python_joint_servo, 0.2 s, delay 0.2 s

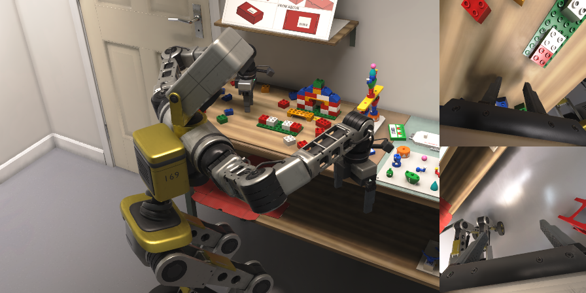R joints 25 118 -10 108 120 -98 11, 291 -447 159, 0 0 -100, 0 -100 0, 110. L joints 101 66 -87 116 -81 99 11, 383 276 56, 0 0 -100, -65 -76 0, 46. Torso joints 216. Base. Camera -455 -1324 1074, 34 76 -55, 89 -45 -8
right.servo_j([0.443, 2.057, -0.182, 1.890, 2.086, -1.702, 0.201])
right.gripper.move(0.110)
left.servo_j([1.755, 1.143, -1.527, 2.020, -1.409, 1.724, 0.184])
left.gripper.move(0.046)
torso.move(0.216)
base.move(0.000, 0.000, 0.000)

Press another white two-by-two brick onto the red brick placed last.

right.servo_j([0.444, 2.057, -0.182, 1.892, 2.086, -1.702, 0.201])
left.servo_j([1.747, 1.446, -1.495, 2.042, -1.438, 1.784, 0.216])
